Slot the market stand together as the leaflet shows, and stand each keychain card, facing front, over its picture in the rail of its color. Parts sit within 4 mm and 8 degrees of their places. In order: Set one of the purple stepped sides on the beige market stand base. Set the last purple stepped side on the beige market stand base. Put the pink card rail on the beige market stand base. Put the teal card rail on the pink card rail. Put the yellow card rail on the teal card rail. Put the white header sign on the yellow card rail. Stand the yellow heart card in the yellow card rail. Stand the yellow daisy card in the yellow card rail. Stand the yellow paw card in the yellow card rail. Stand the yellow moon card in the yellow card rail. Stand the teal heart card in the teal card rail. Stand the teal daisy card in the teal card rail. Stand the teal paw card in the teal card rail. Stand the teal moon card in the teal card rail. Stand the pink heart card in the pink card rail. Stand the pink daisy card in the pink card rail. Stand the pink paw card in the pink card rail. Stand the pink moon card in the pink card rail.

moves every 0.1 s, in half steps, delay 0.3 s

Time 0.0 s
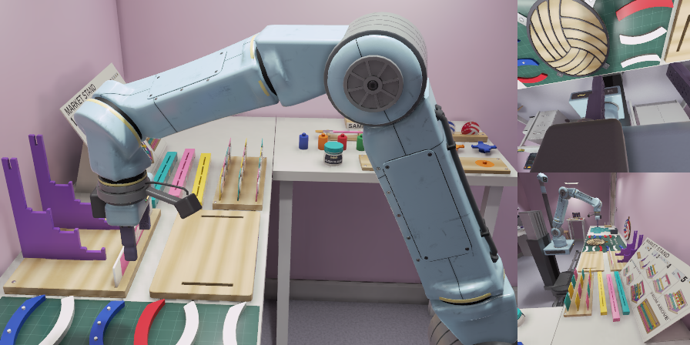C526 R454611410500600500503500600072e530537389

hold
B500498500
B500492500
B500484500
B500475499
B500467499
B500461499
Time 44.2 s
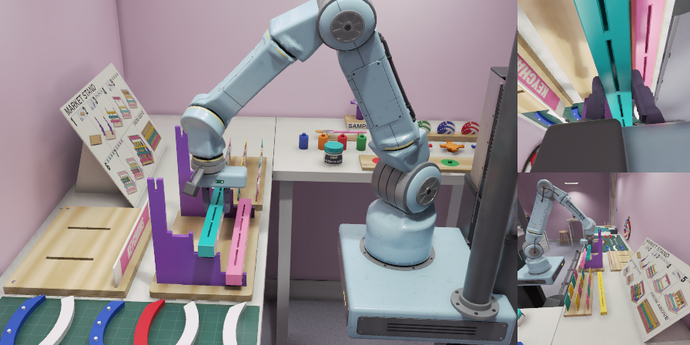C526 R473643499500600500600500495030e535540488

R498500501
R498504504502498499500
R500510503
R500512500
R500518500e487508490
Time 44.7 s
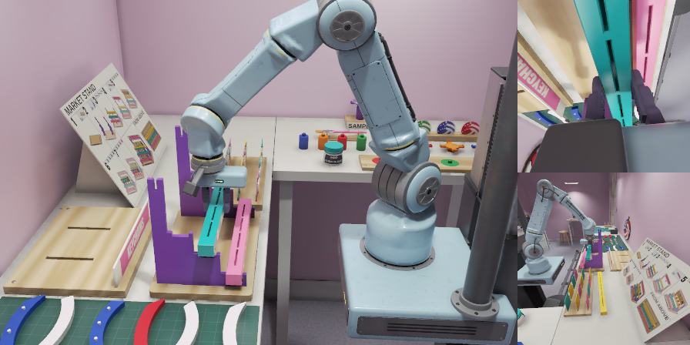C526 R472644499500600500600500496030e535540488

R500520500e486510491
R500514500e491506494
hold
R500500503500500500500
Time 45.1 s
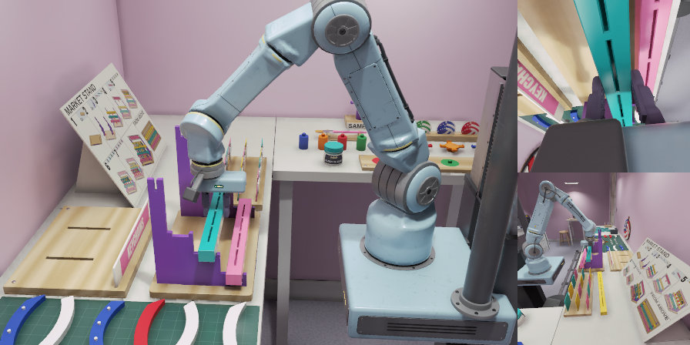C526 R472647499500600501600500496030e533541486

hold
R500500500
hold
R500500500500500500510
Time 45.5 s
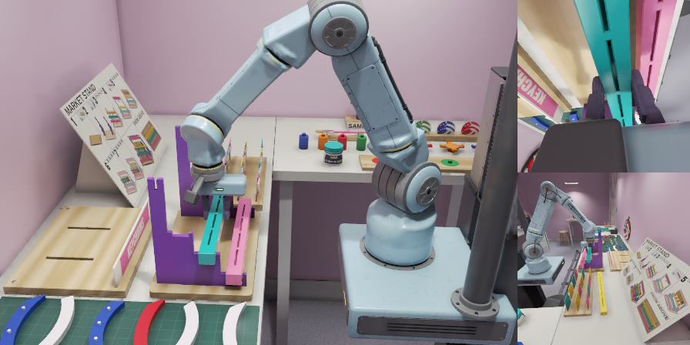C526 R472648500500600500600500496030e531542486

R500500500500500500506
hold
hold
hold
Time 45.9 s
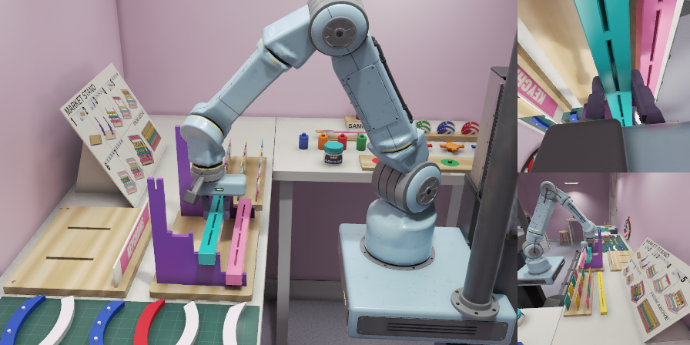C526 R472648499500600500600500496033e531542486

hold
R497496500
R496486501
R497470502
R499454506
R502438516
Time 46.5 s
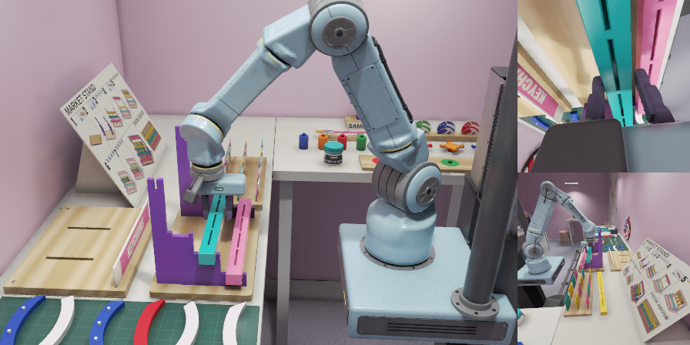C526 R472648499500600500600500496036e532542486

R505432529
R503448558
R504474582
R504492598
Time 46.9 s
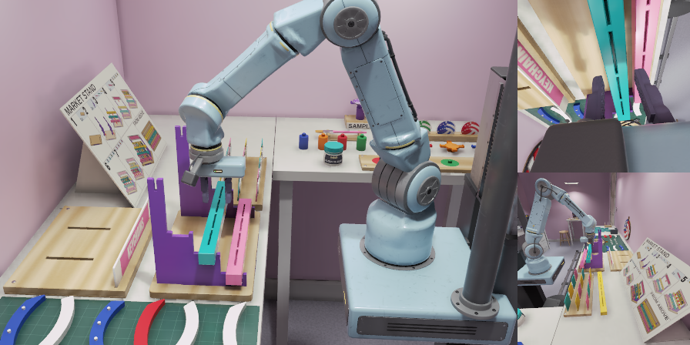C526 R472637502500600500600500496036e537539489

R503498600
R503502603
R503502603
R504500602
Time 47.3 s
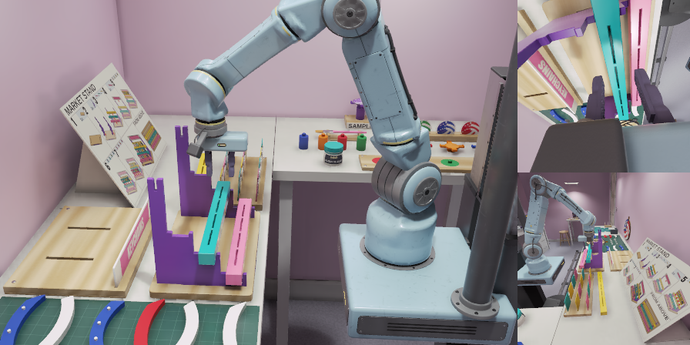C526 R473631520500600500600500496036e539536496

R503500600
R499502601
R495506596
R485514589
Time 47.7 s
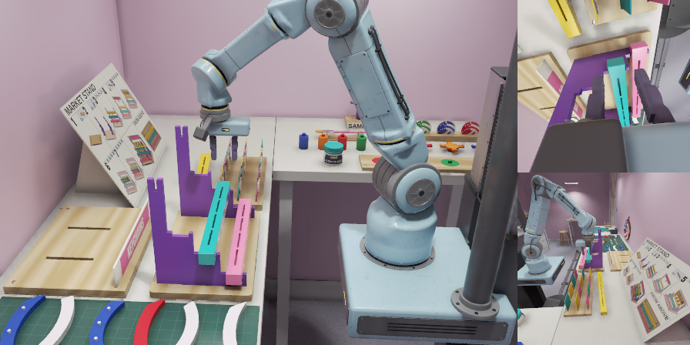C526 R473631542500600500600500496036e534538504

R472522586500498500500
R458532577500496500500
R449540569501496502500
R440546560501496502500
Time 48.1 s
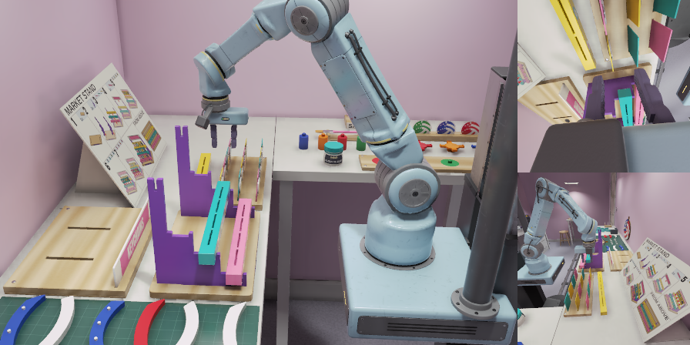C526 R471633563500600500600500497036e525542513

R437552555500496500500
R452562546500496500500
R471568535
R487558520
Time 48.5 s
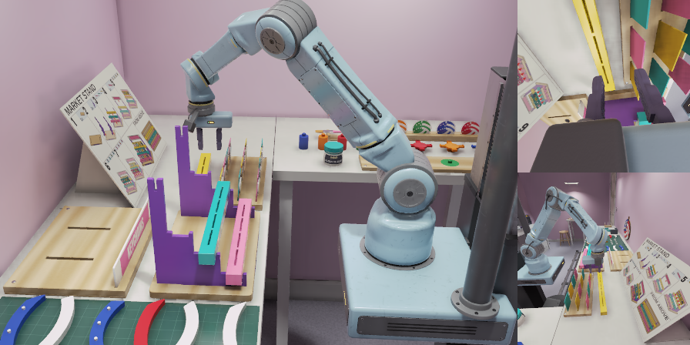C526 R459642577500600500600500500036e512553523

R496546511
R501524504
hold
hold
